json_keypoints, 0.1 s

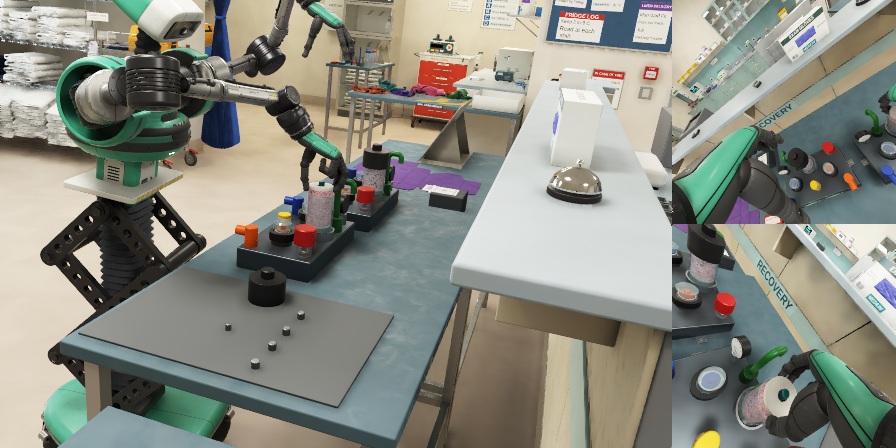R 509 -58 173, 1 -1 -100, 92 39 0, 51, tips 15 12 125, 24 78 125, 6 78 125, -10 43 56, -22 42 51. L 426 253 447, 0 0 -100, -100 0 0, 96, tips 15 12 123, 21 -106 124, 4 -106 125, -13 -107 122, -28 -104 102. Base. Camera 818 -1459 575, -18 93 -33, 97 21 8
{"right": {"points": [508.1, -56.5, 293.0, 476.6, -71.9, 172.8, 542.2, -44.4, 173.2], "thumb": [14.9, 12.0, 124.6], "index": [24.1, 78.0, 125.4], "middle": [5.9, 78.3, 125.2], "ring": [-10.0, 43.2, 55.7], "little": [-21.9, 41.7, 50.6]}, "left": {"points": [426.5, 252.1, 566.7, 368.5, 252.5, 446.7, 484.5, 252.7, 446.7], "thumb": [15.1, 12.0, 123.1], "index": [21.1, -105.7, 124.2], "middle": [4.0, -106.2, 125.3], "ring": [-12.5, -106.9, 121.5], "little": [-28.1, -104.4, 102.2]}, "base": [0.0, 0.0, 0.000]}

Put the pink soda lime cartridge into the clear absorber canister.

{"right": {"points": [508.6, -56.9, 292.6, 484.0, -69.3, 172.4, 536.0, -47.5, 172.8], "thumb": [15.9, 18.0, 124.5], "index": [23.1, 75.0, 125.4], "middle": [5.9, 75.3, 125.2], "ring": [-10.3, 42.6, 55.8], "little": [-21.5, 41.7, 50.5]}, "left": {"points": [426.3, 251.8, 566.8, 368.3, 252.2, 446.8, 484.3, 252.5, 446.9]}, "base": [-0.1, 0.0, 0.000]}
